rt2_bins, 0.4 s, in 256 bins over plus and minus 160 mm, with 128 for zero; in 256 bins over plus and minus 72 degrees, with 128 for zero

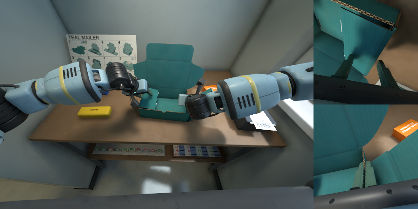R 599 -181 65, 80 -14 -58, -17 -99 1, 2. L 611 42 80, 44 -35 -82, 16 93 -32, 55. Base. Head -2 49. Camera 208 -3 456, 66 -3 -75, -4 -100 0

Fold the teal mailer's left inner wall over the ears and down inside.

0 128 128 128 128 128 128 255 127 125 108 148 124 128 142 128 128 128 128 128
